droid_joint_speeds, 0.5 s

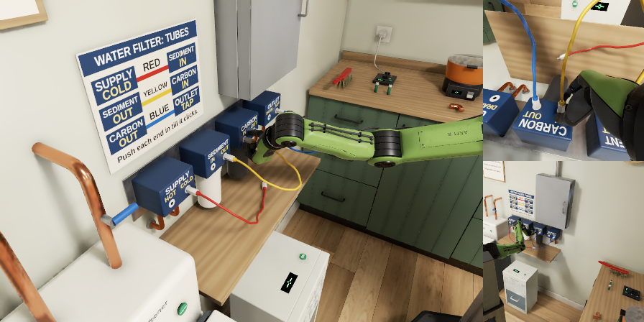R joints 38 53 67 -91 -114, 450 -733 187, -5 -99 -12, 8 11 -99, 18, tips 16 24 124, 15 70 126, 7 42 71, -10 41 64. Torso joints 669. Base. Camera 950 -44 701, -46 -68 -57, -83 56 -1

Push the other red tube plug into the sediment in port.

[0.02, -0.02, 0.03, -0.01, 0.00, 0.81, -0.002, 0.000, 0.001, 0.000, 0.000, 0.000, -0.002, 0.002, 0.005, 0.000, 0.000, 0.000, 0.000, 0.000, 0.000, 0.000]
